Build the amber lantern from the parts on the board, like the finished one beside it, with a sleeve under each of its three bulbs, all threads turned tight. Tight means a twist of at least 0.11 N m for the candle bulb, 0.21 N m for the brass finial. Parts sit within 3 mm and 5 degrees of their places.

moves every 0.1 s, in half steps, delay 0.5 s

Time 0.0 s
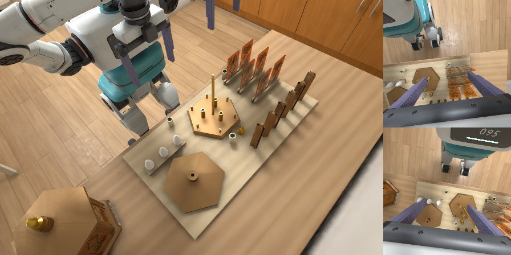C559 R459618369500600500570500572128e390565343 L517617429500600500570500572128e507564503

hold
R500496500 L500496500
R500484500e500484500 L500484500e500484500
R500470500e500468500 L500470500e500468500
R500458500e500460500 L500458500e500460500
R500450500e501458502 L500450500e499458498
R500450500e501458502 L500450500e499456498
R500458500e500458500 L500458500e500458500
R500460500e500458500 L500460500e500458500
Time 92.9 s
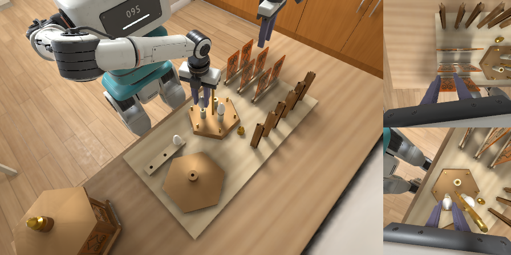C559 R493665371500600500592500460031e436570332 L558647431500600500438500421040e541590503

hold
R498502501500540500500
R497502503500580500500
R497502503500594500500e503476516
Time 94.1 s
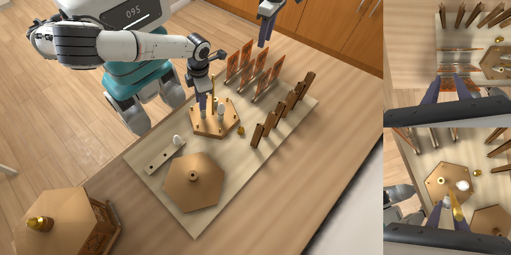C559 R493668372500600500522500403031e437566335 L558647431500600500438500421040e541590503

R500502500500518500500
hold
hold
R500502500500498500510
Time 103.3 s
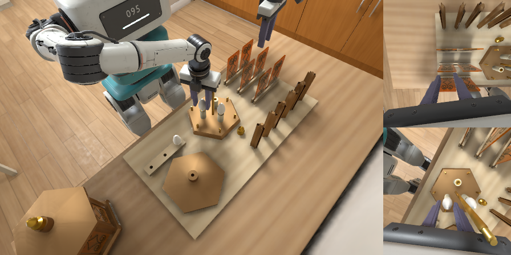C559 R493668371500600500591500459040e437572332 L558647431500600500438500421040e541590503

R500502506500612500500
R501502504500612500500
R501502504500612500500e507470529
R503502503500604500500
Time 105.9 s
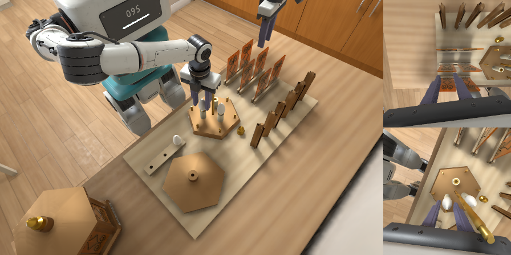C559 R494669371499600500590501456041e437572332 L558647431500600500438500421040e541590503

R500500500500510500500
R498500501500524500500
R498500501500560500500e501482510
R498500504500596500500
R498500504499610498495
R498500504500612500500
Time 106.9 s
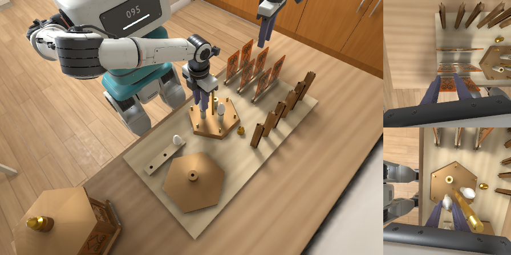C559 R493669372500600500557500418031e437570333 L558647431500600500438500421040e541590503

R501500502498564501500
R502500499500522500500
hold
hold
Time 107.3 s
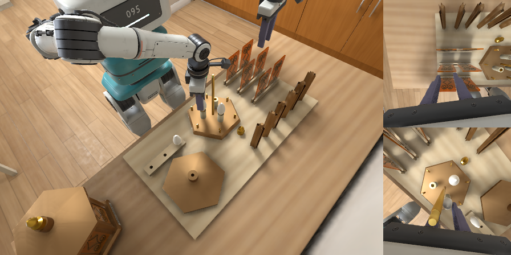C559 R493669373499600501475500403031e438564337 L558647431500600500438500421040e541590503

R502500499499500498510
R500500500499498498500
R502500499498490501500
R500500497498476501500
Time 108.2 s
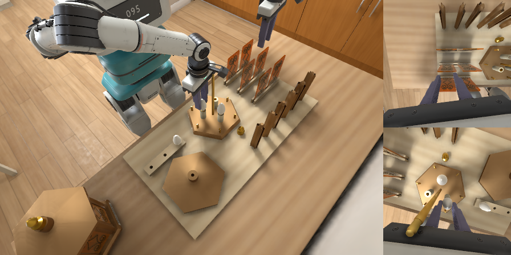C559 R493669373500600500442500419037e439561340 L558647431500600500438500421040e541590503

R502500496500388500500
R502500496500388500500
R503500497500396500500
R503500497500436500500
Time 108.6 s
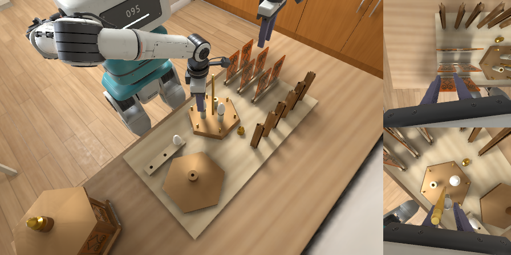C559 R493669372500600500501500400041e438566336 L558647431500600500438500421040e541590503

R502500499500478500500
hold
hold
R500500503500502500486
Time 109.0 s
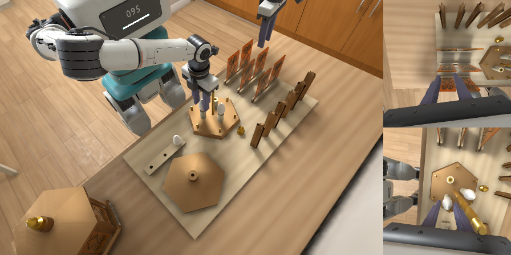C559 R493669371500600500577500436041e437571332 L558647431500600500438500421040e541590503

hold
R500500500500510500500
R499500498500524500500
R498500501500560500500e502484509
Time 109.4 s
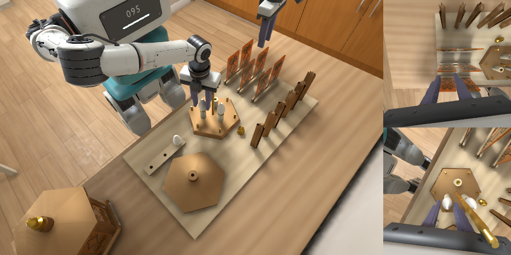C559 R494669371500600500592500461041e437573331 L558647431500600500438500421040e541590503

R497500503500594500500
R498500504500610500500
R498500504500612500495e506476519
R500500506500612500500
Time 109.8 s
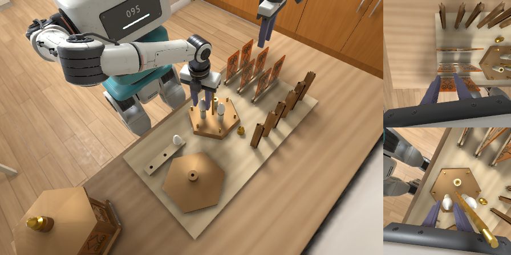C559 R493669371500600500589500455037e437573331 L558647431500600500438500421040e541590503

R501500504500612500500
R501500504500614500500e507472526
R503500503500606500500
R501500502500564500500
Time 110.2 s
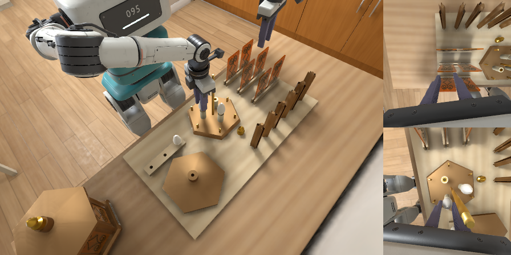C559 R493669372500600500538500408031e437569333 L558647431500600500438500421040e541590503

R500500500500522500500
hold
R500500500
R500500500500498500510
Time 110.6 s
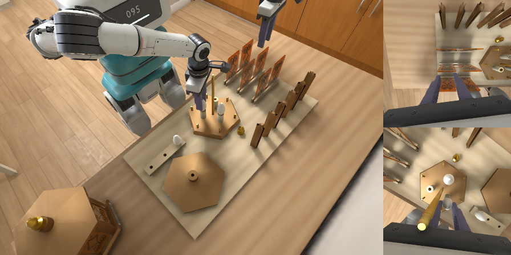C559 R493669373500600500455500411031e438563339 L558647431500600500438500421040e541590503

hold
R500500500500498500500
R500500500500490500500
R499500498500476500500
R500500497500440500500
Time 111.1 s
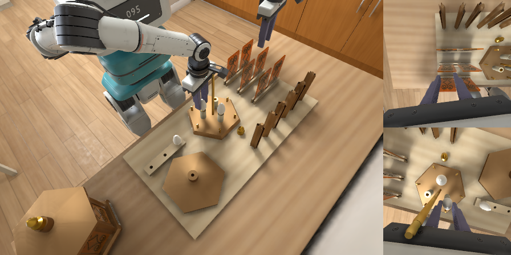C559 R493669373500600500439500421031e439561340 L558647431500600500438500421040e541590503

R499500496500406500500
R499500496500390500500
R499502496500388500500e496526480
R502502496500388500500
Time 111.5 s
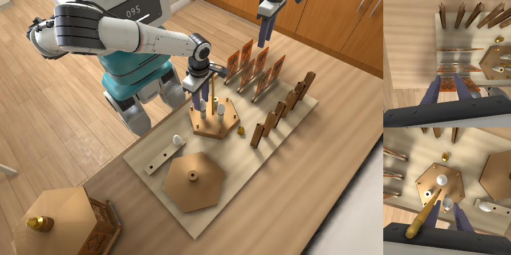C559 R493669373500600500442500419041e439561340 L558647431500600500438500421040e541590503

R503500495500388500500
R502500496500388500500e497520487
R503500497500396500500
R503500500500436500500
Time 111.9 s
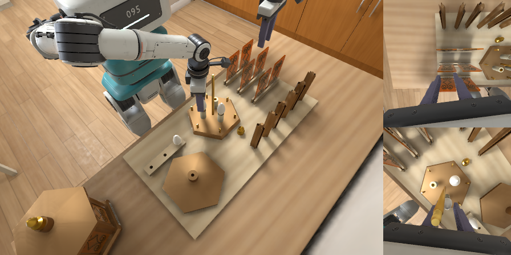C559 R493669372500600500501500400041e438566336 L558647431500600500438500421040e541590503

R500500500501478502500
hold
hold
R500500500500502500486
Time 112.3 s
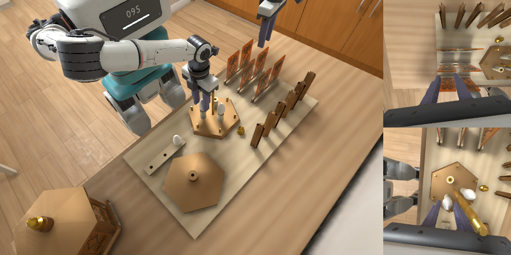C559 R493669371500600500577500436041e437571332 L558647431500600500438500421040e541590503

hold
R500500500500510500500
R500500500500524500500
R498500501499560498500
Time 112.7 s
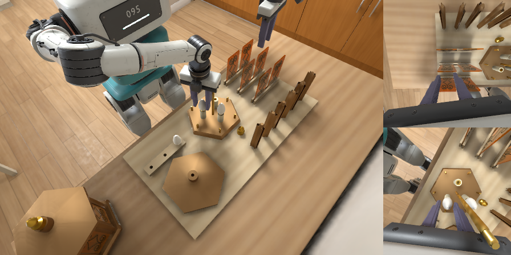C559 R493669371499600500592501461041e437573331 L558647431500600500438500421040e541590503

R498500504499594498500e503478513
R498500504500610500495
R498500504500612500500
R500500506500612500500e506470522
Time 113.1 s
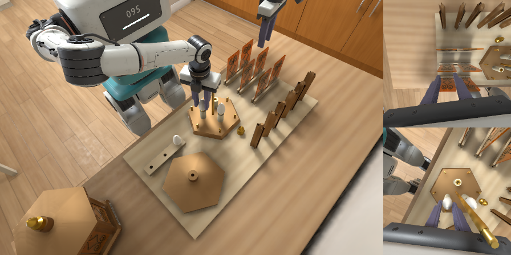C559 R493669371499600500590501457031e437573331 L558647431500600500438500421040e541590503

R501500504500612500500
R501500504498612501500
R503500503498606501500
R501500502500566500500
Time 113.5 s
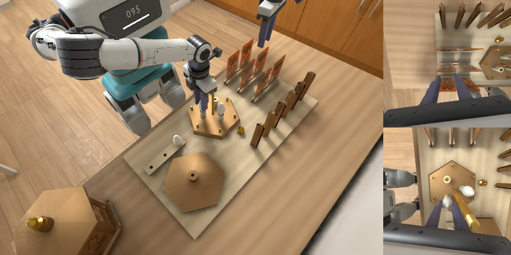C559 R493669372499600500548501412031e437569333 L558647431500600500438500421040e541590503

hold
R502500499
hold
R502500499497500500510
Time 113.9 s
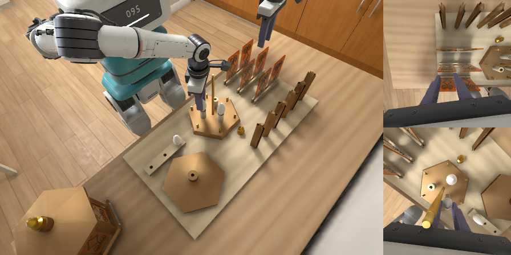C559 R493669373500600500465500406031e438563338 L558647431500600500438500421040e541590503

R502500499497500500509
R502500499500498500500
R502500499500490500500
R499500498500476500500
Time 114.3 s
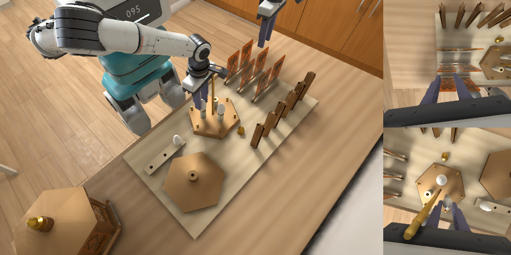C559 R493669373500600501439500420031e439562340 L558647431500600500438500421040e541590503

R496500498500440500500
R497500497500404500500
R499500496500390500500
R502500496500388500500e496522483
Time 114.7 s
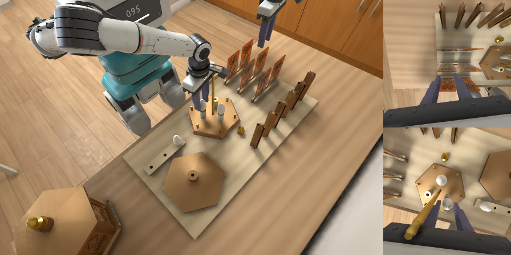C559 R493669373500600500441500420041e439562340 L558647431500600500438500421040e541590503

R502502496500388500500
R502500496500388500500
R502500496500388500500
R503500497500396500500
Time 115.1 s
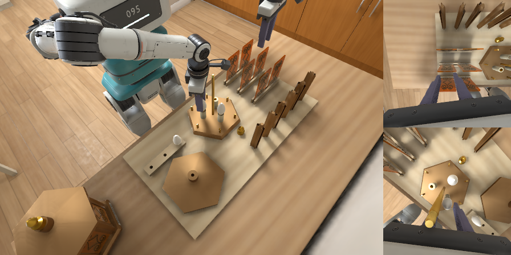C559 R493669372500600500491500400040e438565337 L558647431500600500438500421040e541590503

R503500497500436500500
R502500499500478500500
hold
hold
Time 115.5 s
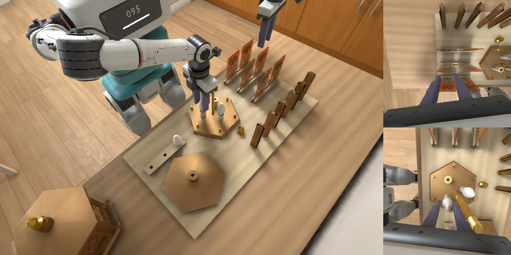C559 R493669372500600500569500428040e437570333 L558647431500600500438500421040e541590503

R498500501500502500487
R500500500500504500500
R500500500500510500500
R498500501500524500500e502490506
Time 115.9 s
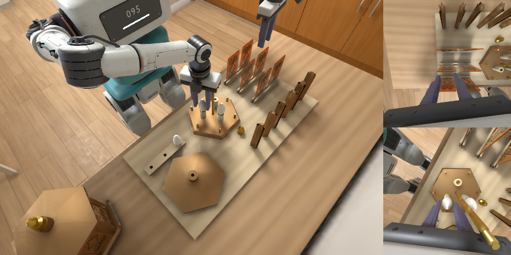C559 R494669371500600500592500461040e437574331 L558647431500600500438500421040e541590503

R498502501500560500500
R498502504500594500500
R498502504500608500495e503476516
R498502504500612500500
R500502506500614500500
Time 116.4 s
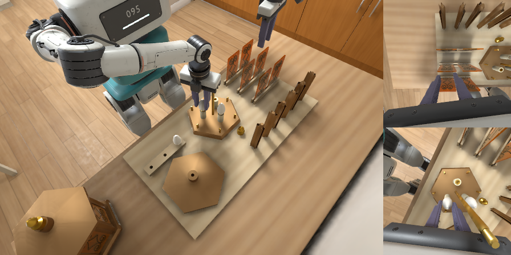C559 R493669371500600500589500455031e437574331 L558647431500600500438500421040e541590503

R501502504500612500500
R501502504500612500500
R503502503500604500500e508472527
R501502502500564500500
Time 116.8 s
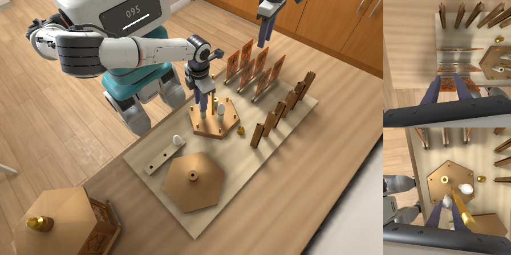C559 R493669372500600500539500408031e437569333 L558647431500600500438500421040e541590503

R502500499500522500500
R502500499
hold
R502500499500500500510
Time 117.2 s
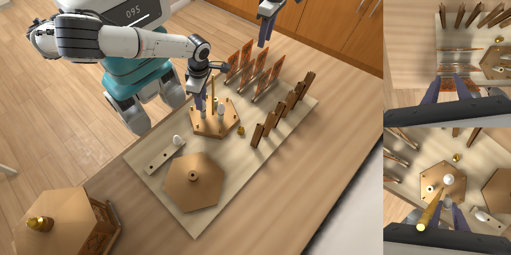C559 R493669373500600500455500410031e438564338 L558647431500600500438500421040e541590503

hold
R502500499499498498500
R502500499499490498500
R499500498500474500500
R497502497500440500500
R497502497500406500500
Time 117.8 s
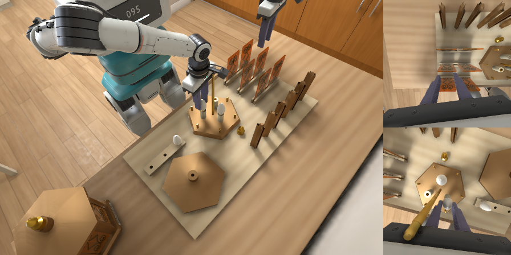C559 R493669373499600501439500421031e439562340 L558647431500600500438500421040e541590503

R499500496500390500500
R500500494500388500500
R502500496500388500500
R503500497500388500500
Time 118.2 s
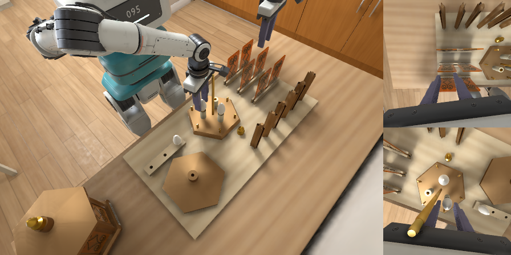C559 R493669373500600500453500412041e439562340 L558647431500600500438500421040e541590503

R503500497500388500500e499518490
R503500497500396500500
R502500499500436500500
R502500499500478500500
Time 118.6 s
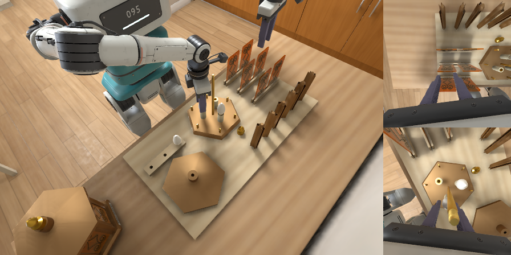C559 R493669372500600500533500406041e437568334 L558647431500600500438500421040e541590503

hold
R500500500
R500500500500500500486
hold
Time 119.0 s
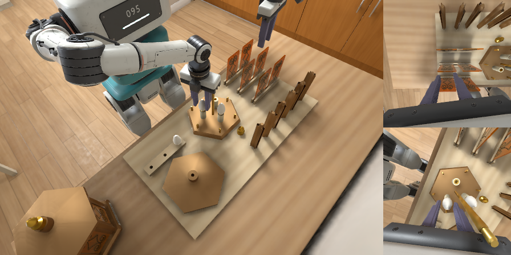C559 R493669371500600500590500457041e437573331 L558647431500600500438500421040e541590503

R500500500500504500500
R500500500500512500500
R500500500500524500500
R498500501500560500495
R497502503500594500500
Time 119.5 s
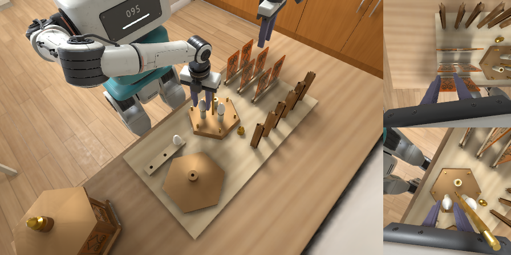C559 R494669371500600500592500461041e437573331 L558647431500600500438500421040e541590503

R498502504500608500500e504474517
R498502504500612500500
R498502504500612500500
R501502504500612500500
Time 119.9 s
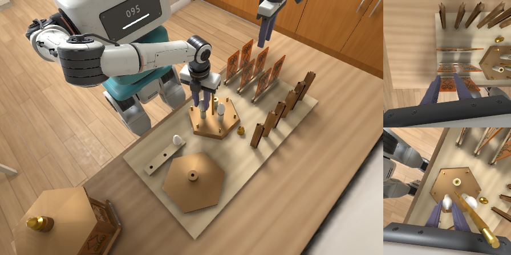C559 R493669371500600500588500452031e437573331 L558647431500600500438500421040e541590503

R501502504500612500500
R503502503500606500500
R501500502500566500500e506482519
R500500500500522500500
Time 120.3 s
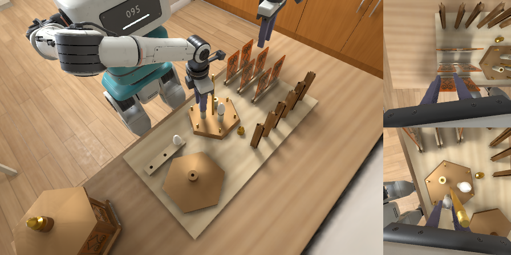C559 R493669372500600500528500404031e437568334 L558647431500600500438500421040e541590503

hold
hold
R500500500500500500510
R500500500500498500500
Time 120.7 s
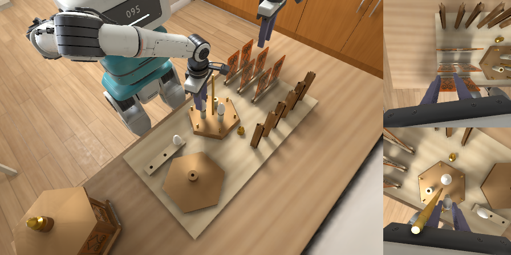C559 R493669373500600500447500415031e438563339 L558647431500600500438500421040e541590503

R500500500500490500500
R500500497500474500500
R500500497500440500500
R500500497500406500500
R499500496500390500500
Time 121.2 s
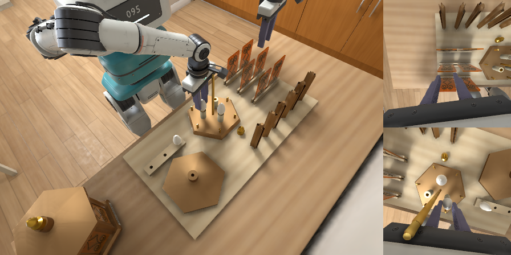C559 R493669373500600500439500421031e439562340 L558647431500600500438500421040e541590503

R499500496500388500500
R500500494500388500500e497522484
R502502496500388500500
R503500497500388500500
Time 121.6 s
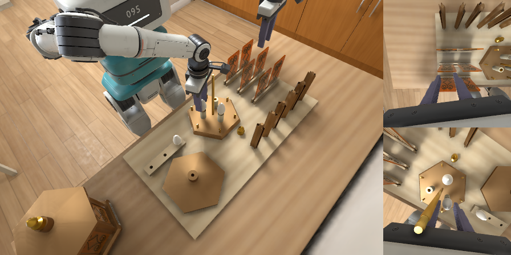C559 R493669373500600500470500405041e438564338 L558647431500600500438500421040e541590503

R503500497500396500500
R503500497500436500500
R502500499500478500500
hold
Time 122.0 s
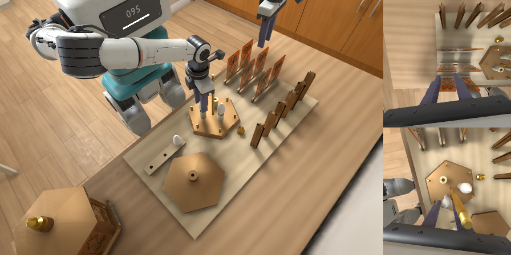C559 R493669371500600500552500415041e437569333 L558647431500600500438500421040e541590503

hold
R500500500500502500486
R500500500500504500500
R498500501500510500500
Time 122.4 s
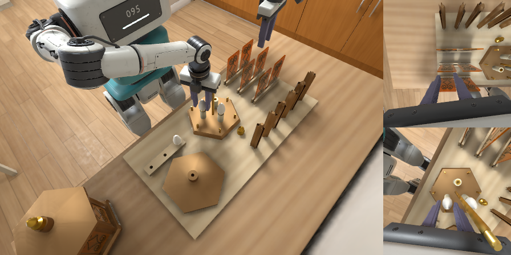C559 R494669371500600500592500460041e437574331 L558647431500600500438500421040e541590503

R498500501500524500500
R498500501500560500500e504484510
R497502503500594500500
R498502504500608500495
R498502504501612502500
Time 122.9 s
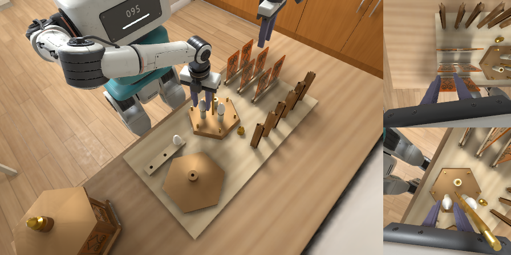C559 R494669371500600500591500459041e437574331 L558647431500600500438500421040e541590503

R501502504500612500500e507474520
R501502504500612500500
R501502504500614500500
R503502503500606500500
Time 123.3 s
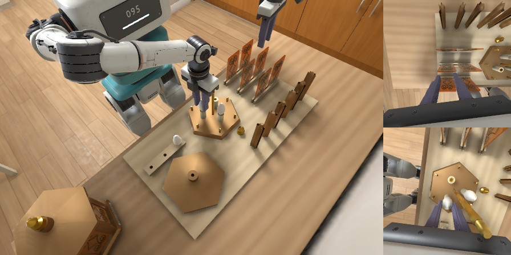C559 R493669371500600500566500424031e437571332 L558647431500600500438500421040e541590503

R503500500500564500500
R502500499500522500500
R502500499
hold
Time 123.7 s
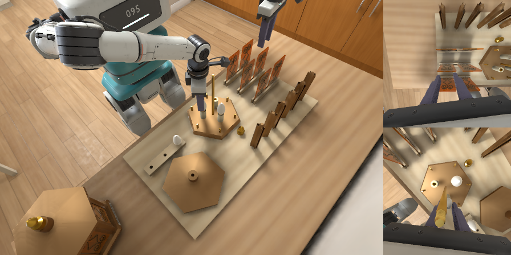C559 R493670373500600500486500401031e438566336 L558647431500600500438500421040e541590503

R502500499500498500510
hold
R502500499500498500500
R502500499500490500500
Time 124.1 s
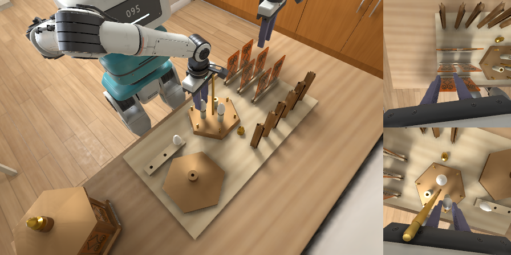C559 R493670373500600500439500421031e439563339 L558647431500600500438500421040e541590503

R500500497500476500500
R499500498500450500500
R497500500500426500500e495512488
R497502497500416500500
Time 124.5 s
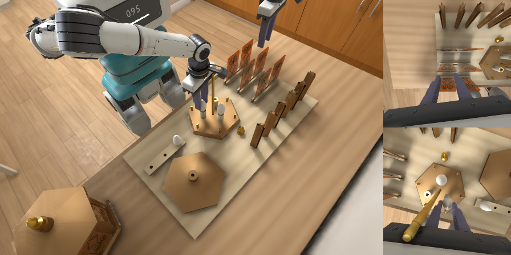C559 R493670373500600500439500420031e439563339 L558647431500600500438500421040e541590503

R499500496500414500500
R500500497500412500500
R500500497500412500500
R502502496500412500500
